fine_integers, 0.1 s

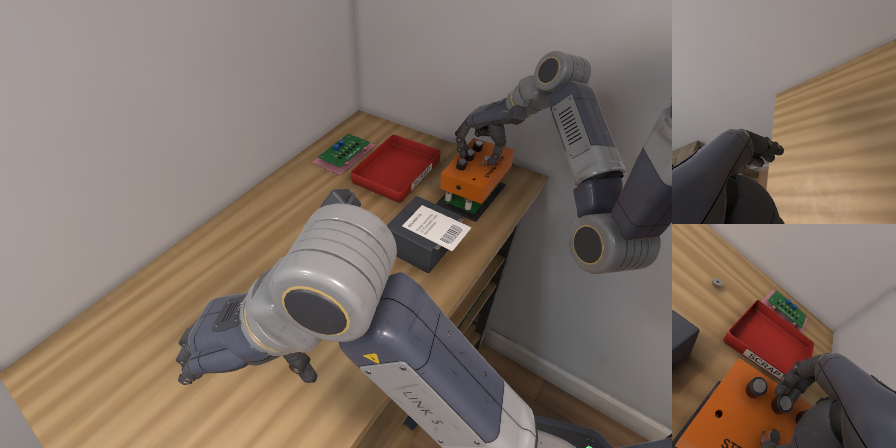R 335 -475 123, 0 0 -100, 92 -40 0, 48, tips 15 15 124, 24 77 125, 6 79 125, -10 42 57, -22 41 51. L 553 154 276, 0 0 -100, -100 0 0, 96, tips 15 12 123, 21 -106 124, 4 -106 125, -13 -107 122, -28 -104 102. Base. Camera 375 325 697, 26 -66 -71, -96 -28 -9
33455,-47484,12328,26282,17202,1,4752,1481,1533,12438,2449,7706,12543,624,7863,12527,-1012,4184,5672,-2172,4105,5138,55299,15397,27645,22211,-22208,-33,9600,1503,1197,12309,2111,-10565,12424,401,-10619,12530,-1256,-10691,12154,-2816,-10436,10223,0,0,0

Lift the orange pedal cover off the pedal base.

34503,-45497,15107,26292,17175,-9,3279,1610,3549,12063,2281,6581,12359,640,6808,12217,-1064,4232,5632,-2148,4142,5098,55321,15394,27647,22211,-22210,-10,9600,1501,1197,12309,2112,-10565,12424,401,-10619,12530,-1257,-10691,12154,-2817,-10436,10223,-22,1,-2
